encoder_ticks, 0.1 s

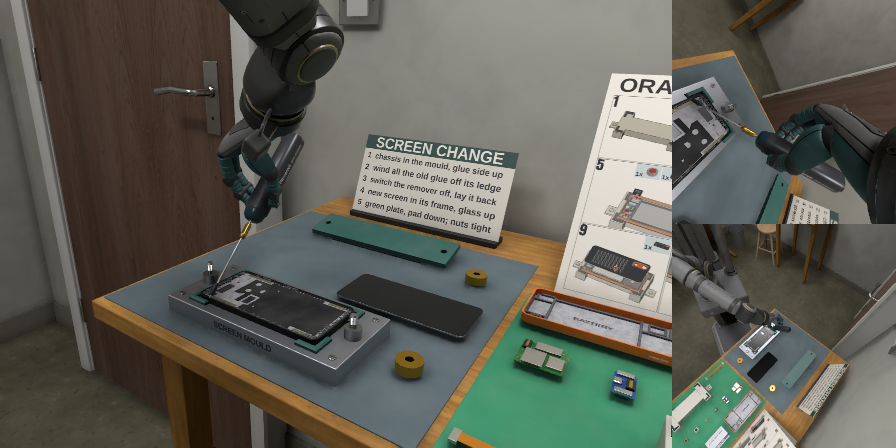R joints 29 39 58 98 11 42 -111, 483 234 118, 36 15 -92, -38 92 0, 21, tips 12 22 104, 20 55 105, 5 55 105. Torso joints 514. Base. Camera 254 -271 286, 52 78 -34, 83 -55 2
2375,2487,2703,3159,2177,2520,787,21,12,22,104,20,55,105,5,55,105,514,0,0,2048

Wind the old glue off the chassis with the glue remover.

2381,2486,2705,3160,2178,2523,783,6,14,38,99,19,48,103,5,46,101,514,0,0,2048
